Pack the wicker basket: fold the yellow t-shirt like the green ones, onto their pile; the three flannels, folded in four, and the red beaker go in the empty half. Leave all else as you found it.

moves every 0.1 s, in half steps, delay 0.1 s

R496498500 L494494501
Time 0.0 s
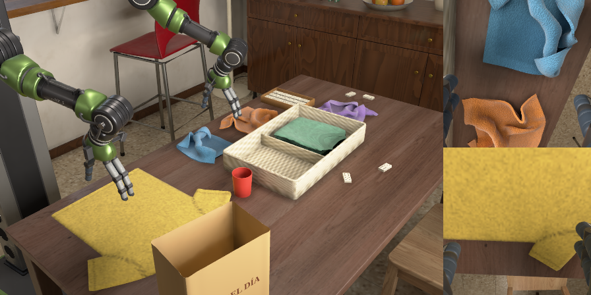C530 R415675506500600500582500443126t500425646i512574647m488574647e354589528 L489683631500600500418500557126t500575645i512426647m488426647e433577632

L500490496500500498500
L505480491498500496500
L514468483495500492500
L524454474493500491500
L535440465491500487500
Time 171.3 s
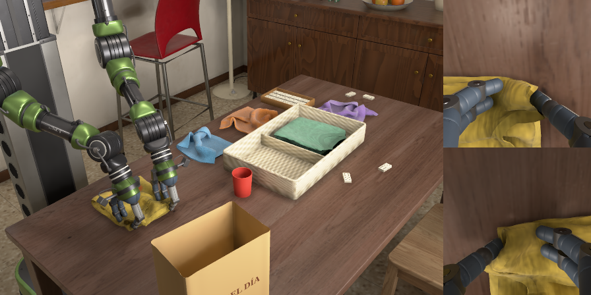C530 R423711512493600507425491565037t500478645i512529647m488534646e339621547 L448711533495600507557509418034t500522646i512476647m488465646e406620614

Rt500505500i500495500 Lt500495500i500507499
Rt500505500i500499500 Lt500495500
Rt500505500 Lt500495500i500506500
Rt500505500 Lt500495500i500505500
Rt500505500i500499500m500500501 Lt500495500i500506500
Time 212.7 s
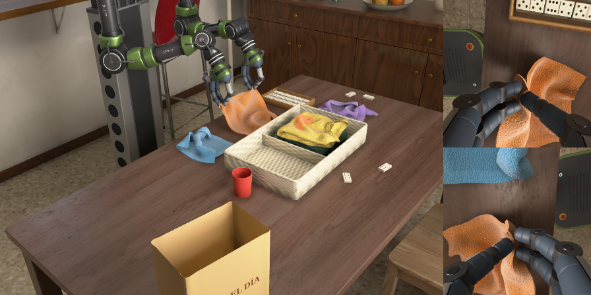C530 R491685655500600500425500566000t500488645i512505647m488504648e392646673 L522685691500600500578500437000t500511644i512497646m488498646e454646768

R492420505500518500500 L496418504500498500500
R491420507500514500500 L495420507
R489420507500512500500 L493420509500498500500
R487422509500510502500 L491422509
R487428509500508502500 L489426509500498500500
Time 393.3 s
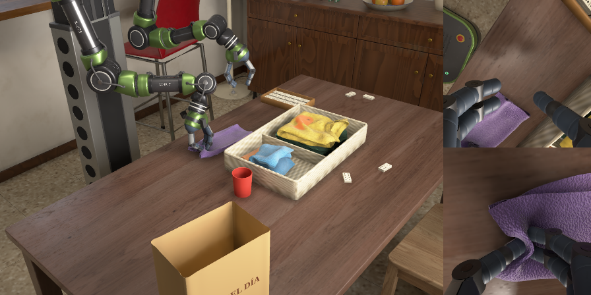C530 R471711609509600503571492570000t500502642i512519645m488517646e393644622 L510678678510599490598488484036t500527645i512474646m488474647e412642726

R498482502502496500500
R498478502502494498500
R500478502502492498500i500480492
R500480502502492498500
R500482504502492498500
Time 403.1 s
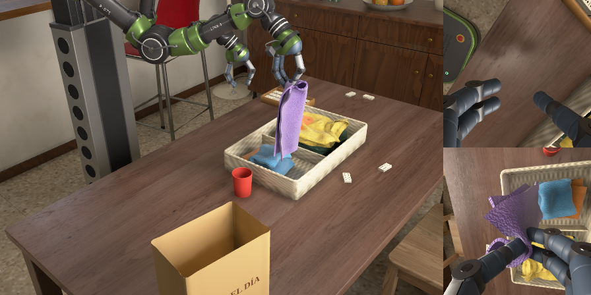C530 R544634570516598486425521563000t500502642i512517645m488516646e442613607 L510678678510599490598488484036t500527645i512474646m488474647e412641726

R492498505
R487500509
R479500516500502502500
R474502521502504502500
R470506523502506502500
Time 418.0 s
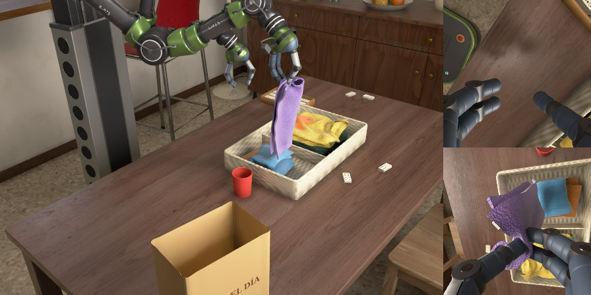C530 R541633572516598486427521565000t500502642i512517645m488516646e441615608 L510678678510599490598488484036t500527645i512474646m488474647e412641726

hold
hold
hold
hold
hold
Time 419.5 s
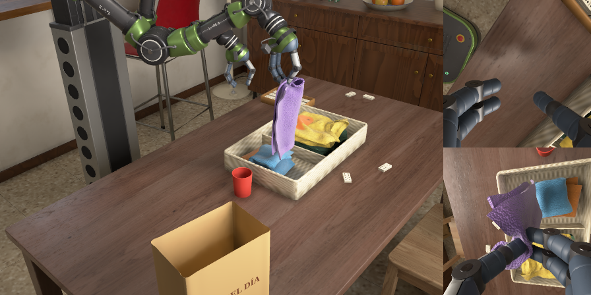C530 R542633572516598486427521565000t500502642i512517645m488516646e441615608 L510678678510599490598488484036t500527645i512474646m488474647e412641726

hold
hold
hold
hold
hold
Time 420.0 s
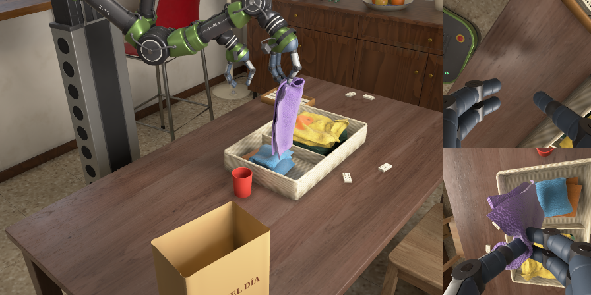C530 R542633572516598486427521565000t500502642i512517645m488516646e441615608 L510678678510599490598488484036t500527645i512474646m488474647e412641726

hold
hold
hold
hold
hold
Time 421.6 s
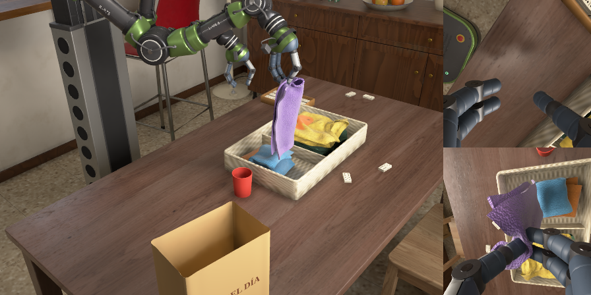C530 R542633572516598486427521565000t500502642i512517645m488516646e441615608 L510678678510599490598488484036t500527645i512474646m488474647e412641726

hold
R498500500
R496504500
R496510500
R496514502
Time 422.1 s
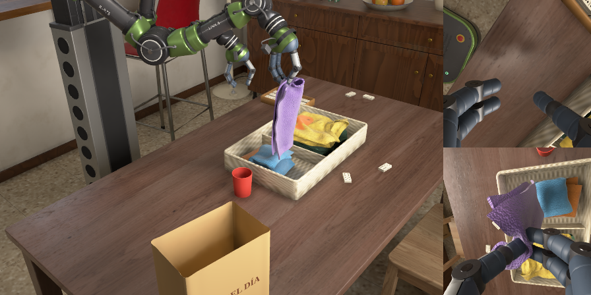C530 R542634572516598486427521565000t500502642i512517645m488516646e441615608 L510678678510599490598488484036t500527645i512474646m488474647e412641726

R496518502
R494522503
R494524503
R494524503
R496520502
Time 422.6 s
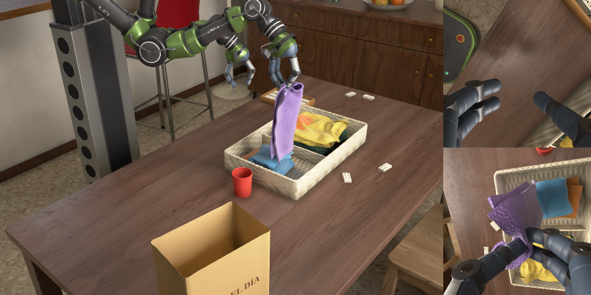C530 R541638573516598486427521565000t500502642i512517645m488516646e440616608 L510678678510599490598488484036t500527645i512474646m488474647e412641726

R496518500
R496514500
R496512500
R496506500
hold
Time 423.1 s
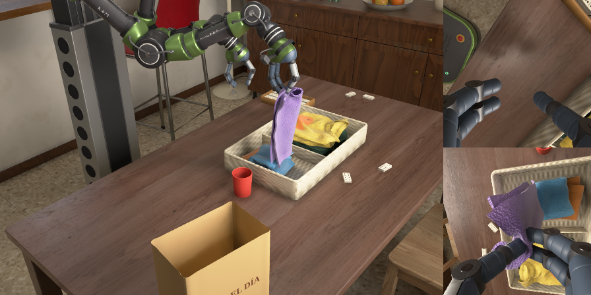C530 R541642573516598486427521565000t500502642i512517645m488516646e439618609 L510678678510599490598488484036t500527645i512474646m488474647e412641726

hold
hold
hold
hold
R494502503
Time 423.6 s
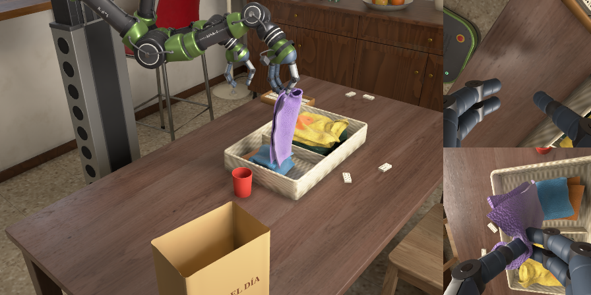C530 R541642573516598486427521565000t500502642i512517645m488516646e439618609 L510678678510599490598488484036t500527645i512474646m488474647e412641726

R492504505
R489510509502500502500
R485514513
R480520518502500504500
R476522518
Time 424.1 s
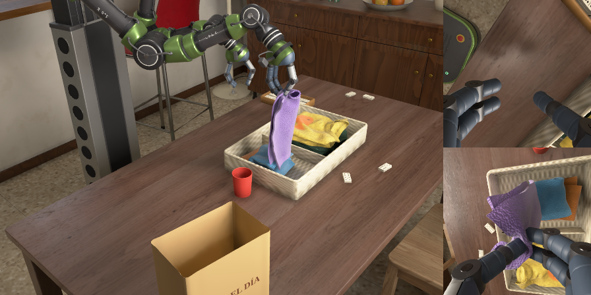C530 R539645575515598487427520565000t500502642i512517645m488516646e437620610 L510678678510599490598488484036t500527645i512474646m488474647e412641726

R474524521502500504500
R474526519
R474526521502500502500
R474526521502500502500
R474526521
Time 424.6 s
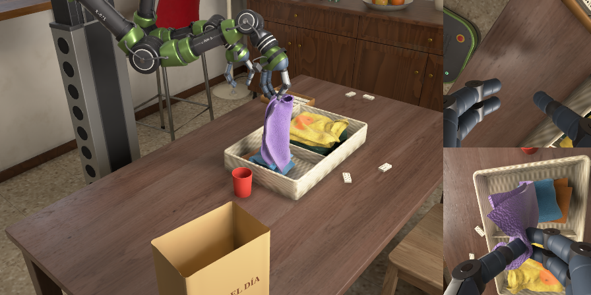C530 R535650578513598488427518566000t500502642i512517645m488516646e434623611 L510678678510599490598488484036t500527645i512474646m488474647e412641726

R474526521502500502500
R474528519
R476526518
R476528518500500502500
R476526518
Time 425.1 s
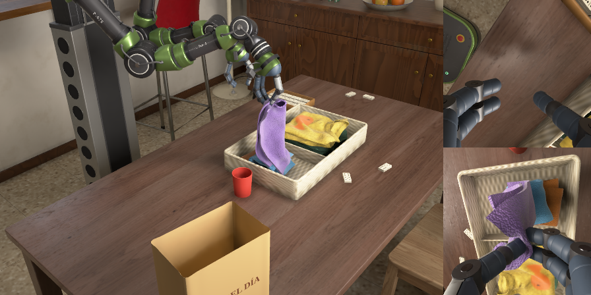C530 R530655583512599489427516566000t500502642i512517645m488516646e429627613 L510678678510599490598488484036t500527645i512474646m488474647e412641726

R474528519
R476528518
R476530518
R478530518
R478530518500500498500
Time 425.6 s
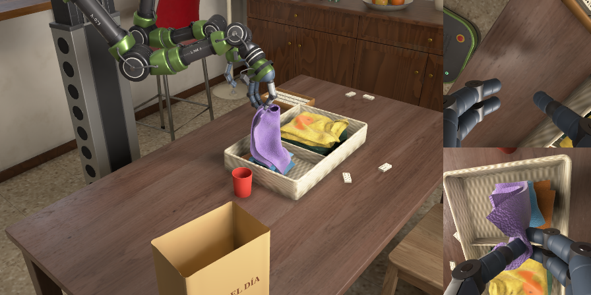C530 R525661586512599489426516566000t500502642i512517645m488516646e424631615 L510678678510599490598488484036t500527645i512474646m488474647e412641726

R477530516
R479530514
R481528512
R487522509498500498500
R489516507
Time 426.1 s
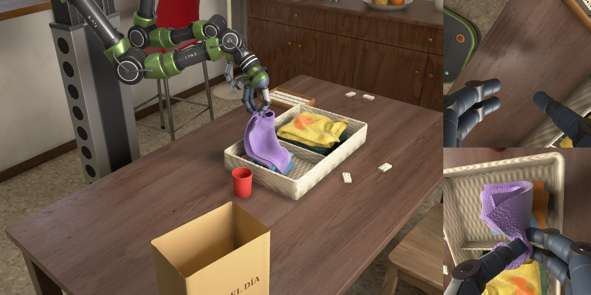C530 R522668589512599489427517566000t500502642i512517645m488516646e418634617 L510678678510599490598488484036t500527645i512474646m488474647e412641726

hold
R496502502
hold
hold
R498494500
R498488500
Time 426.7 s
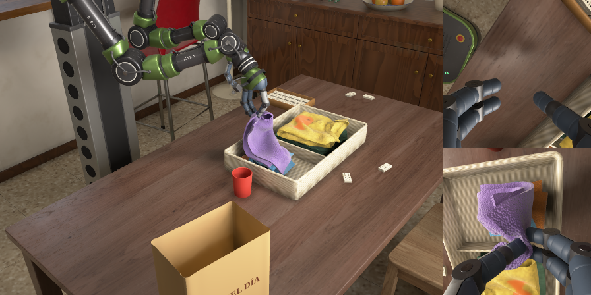C530 R521669590513598488427518566000t500502642i512517645m488516646e417635617 L510678678510599490598488484036t500527645i512474646m488474647e412641726

R498478500
R498472500
R500464500
R502460500
R504456498
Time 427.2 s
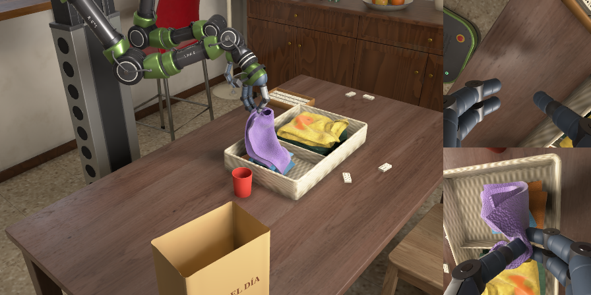C530 R521665590513598488427518566000t500502642i512517645m488516646e417635617 L510678678510599490598488484036t500527645i512474646m488474647e412641726

R504456498
R504456496
R505458493
R507456491
R509458489
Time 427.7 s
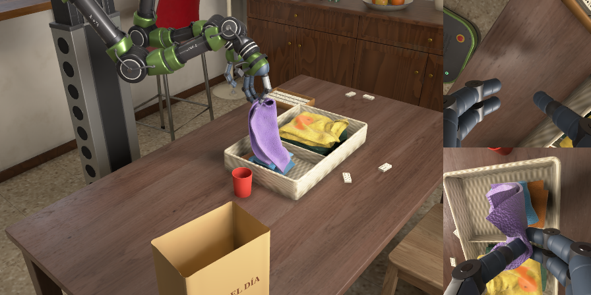C530 R523656589513598488427518566000t500502642i512517645m488516646e421633617 L510678678510599490598488484036t500527645i512474646m488474647e412641726

R511460489
R513460487
R513464487
R511468487
R509474489
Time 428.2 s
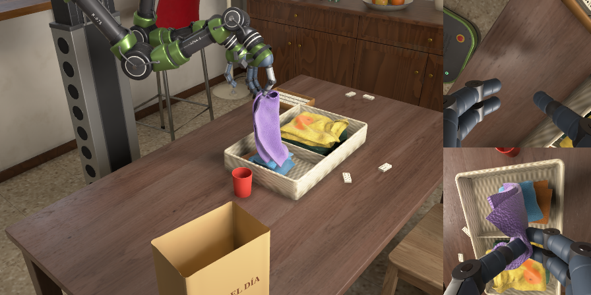C530 R525648587513598488427518566000t500502642i512517645m488516646e425630616 L510678678510599490598488484036t500527645i512474646m488474647e412641726

R507482493
R504488496
hold
hold
hold
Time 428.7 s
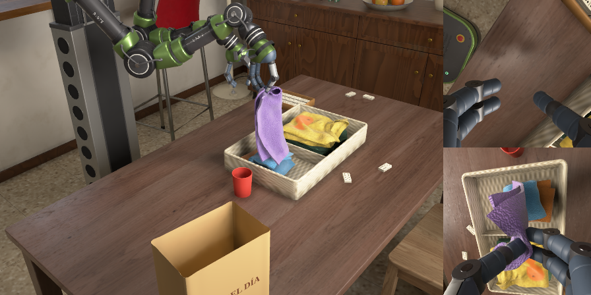C530 R527646586513598488427518566000t500502642i512517645m488516646e428628615 L510678678510599490598488484036t500527645i512474646m488474647e412641726

hold
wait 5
R494498499
R490498497500498500500
R483498494
R479498494500496500500
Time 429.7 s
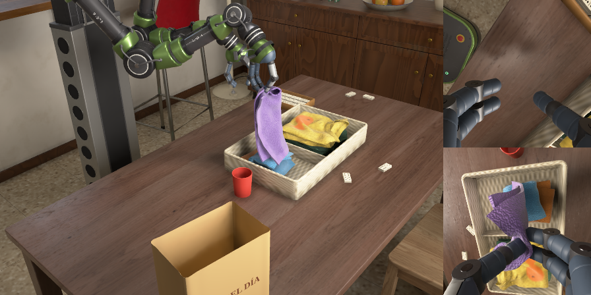C530 R526646585513598488426518565000t500502642i512517645m488516646e428628615 L510678678510599490598488484036t500527645i512474646m488474647e412641726

R477498492500496500500
R475498494500496500500
R474500496500496500500
R474502500
R476506502
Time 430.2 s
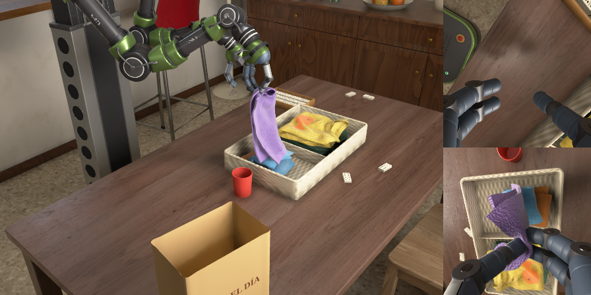C530 R522646584513598488425518563000t500502642i512517645m488516646e424630614 L510678678510599490598488484036t500527645i512474646m488474647e412641726

R478510504
R482510504
R488508503
hold
hold
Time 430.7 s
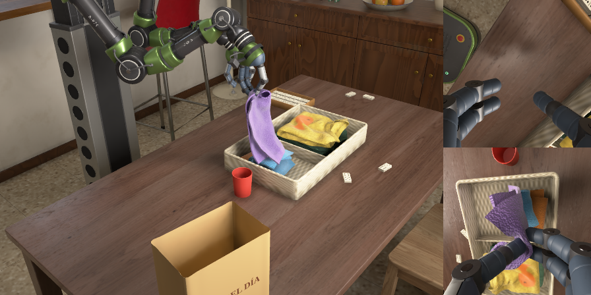C530 R519648585513598488424518563000t500502642i512517645m488516646e420633615 L510678678510599490598488484036t500527645i512474646m488474647e412641726

hold
R496498500
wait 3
R500494498
R504490496502500498500
R509482493503502494500
R513478489505502491500
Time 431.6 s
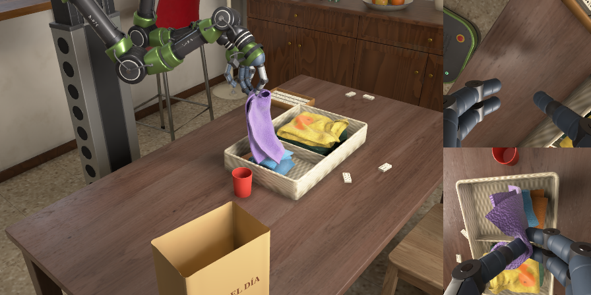C530 R519647585514598489424518563000t500502642i512517645m488516646e421632615 L510678678510599490598488484036t500527645i512474646m488474647e412641726

R517472486505502489500
R519468484505502489500
R520468482505504487500
R522468482507504487500
R524470482507504487500
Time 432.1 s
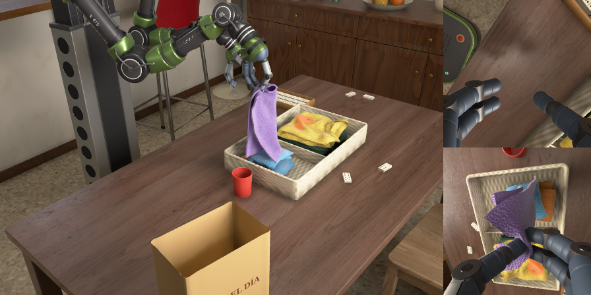C530 R524641581522597492428521566000t500502642i512517645m488516646e424630612 L510678678510599490598488484036t500527645i512474646m488474647e412641726

R526470479507502485500
R526470479507502485500
R526472479506502483500
R528474477506502483500
R530478477504502484500
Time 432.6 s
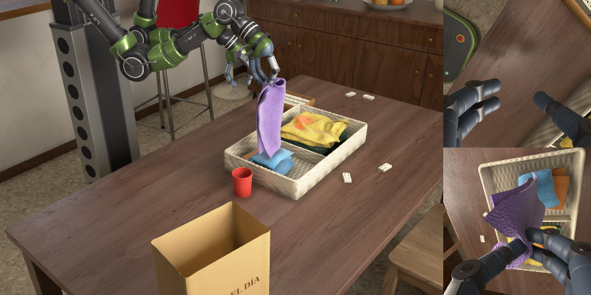C530 R530636577531595496431525568000t500502642i512516645m488516646e426628609 L510678678510599490598488484036t500527645i512474646m488474647e412641726

R530480475504502484500
R530486475504502484500
R528490477504502484500
R524492480505502486500
R521494484503502488500
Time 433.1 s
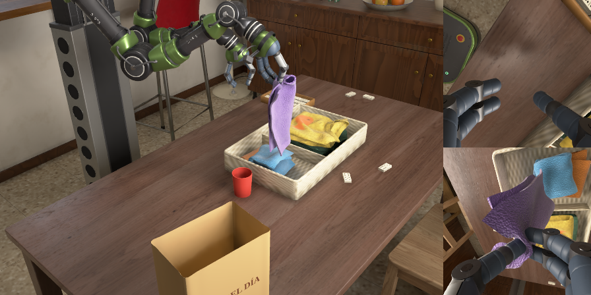C530 R536633573541591499435530570000t500502642i512516645m488516646e428627607 L510678678510599490598488484036t500527645i512474646m488474647e412641726

R515494487
hold
hold
R498498498500500498500
hold
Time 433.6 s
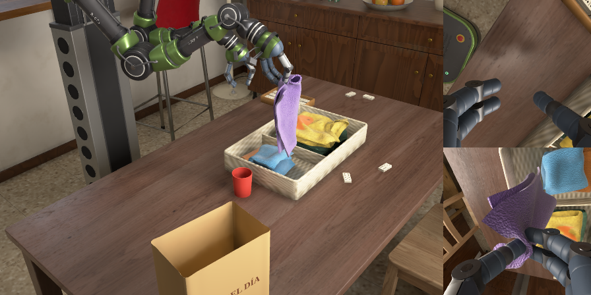C530 R539632571545590499437532570000t500502642i512516645m488516646e428626606 L510678678510599490598488484036t500527645i512474646m488474647e412641726

hold
hold
hold
R498500502
hold
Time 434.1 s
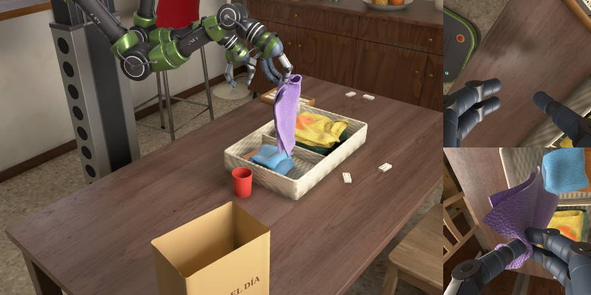C530 R539632570545589499437532570000t500502642i512516645m488516646e428626606 L510678678510599490598488484036t500527645i512474646m488474647e412641726

hold
hold
hold
hold
hold
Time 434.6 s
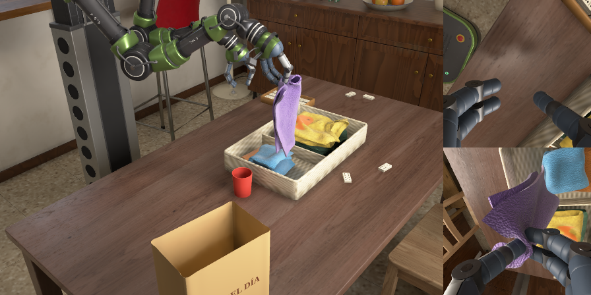C530 R539632571545589499437532570000t500502642i512516645m488516646e428626606 L510678678510599490598488484036t500527645i512474646m488474647e412641726

hold
hold
hold
hold
hold
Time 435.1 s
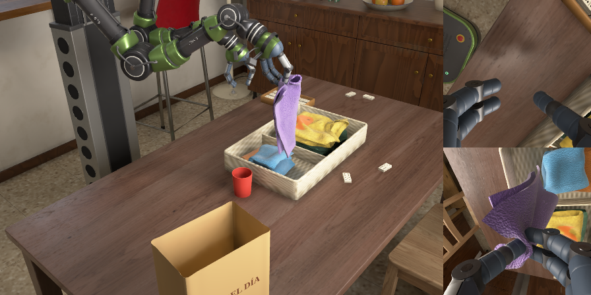C530 R539632571545589499437532570000t500502642i512516645m488516646e428626606 L510678678510599490598488484036t500527645i512474646m488474647e412641726

hold
hold
hold
hold
hold
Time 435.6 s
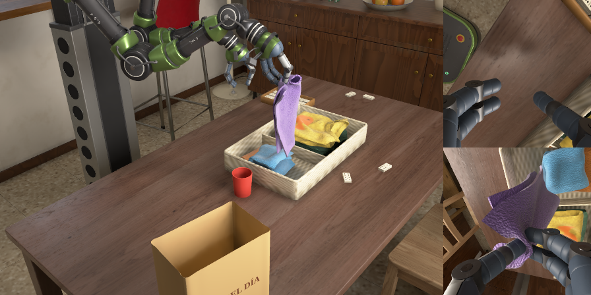C530 R539632571545589499437532570000t500502642i512516645m488516646e428626606 L510678678510599490598488484036t500527645i512474646m488474647e412641726

hold
hold
hold
hold
hold
hold
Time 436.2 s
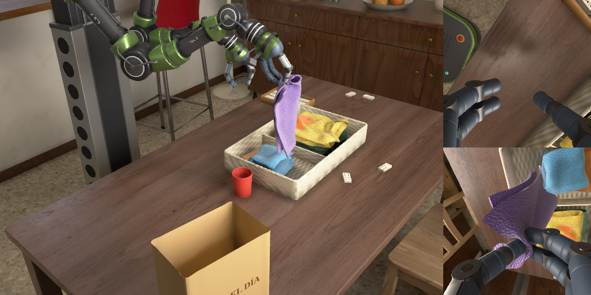C530 R539632571545589499437532570000t500502642i512516645m488516646e428626606 L510678678510599490598488484036t500527645i512474646m488474647e412641726

hold
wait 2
R496500500500502502500
R496504498500504502500
R496508498500506502500
R496512498500508502500
